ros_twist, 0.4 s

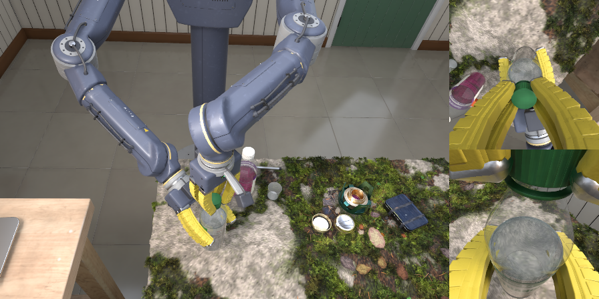R 802 94 912, 55 71 -44, 79 -62 1, 59. L 785 77 1026, 0 0 -100, 70 -72 0, 18. Camera 1169 92 1651, -65 0 -76, -6 100 5

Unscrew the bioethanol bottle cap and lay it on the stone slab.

right_twist: {linear: {x: 0.000, y: 0.002, z: 0.000}, angular: {x: 0.00, y: 0.00, z: 0.00}}
right_gripper: {position: 0.049}
left_twist: {linear: {x: 0.000, y: 0.002, z: 0.001}, angular: {x: -0.01, y: 0.00, z: 1.95}}
left_gripper: {position: 0.001}
